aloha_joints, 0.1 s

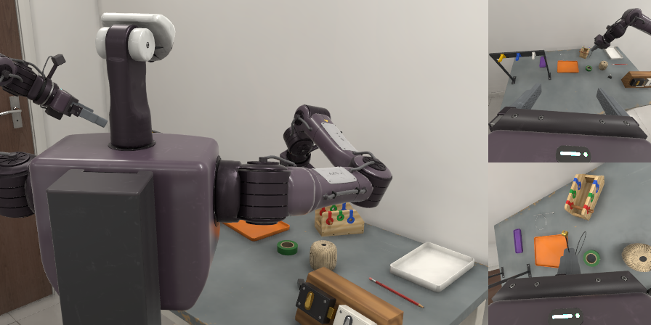R joints 74 47 -60 79 -75 -29 -20, 675 -298 192, 53 -2 -85, -67 -63 -40, 0. L joints 98 81 -62 112 -64 29 -93, 507 233 436, 50 -67 -55, -81 -59 -2, 110. Torso joints 734. Base. Camera -831 -270 777, 94 8 -32, 9 -100 0
[1.705, 1.413, -1.078, 1.957, -1.114, 0.507, -1.630, 1.00, 1.285, 0.827, -1.042, 1.381, -1.309, -0.510, -0.345, 0.00, 0.734, 0.000, 0.000, 0.000]

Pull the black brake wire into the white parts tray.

[1.705, 1.413, -1.078, 1.957, -1.114, 0.507, -1.630, 1.00, 1.260, 0.877, -1.011, 1.378, -1.318, -0.509, -0.234, 0.00, 0.734, 0.000, 0.000, 0.000]
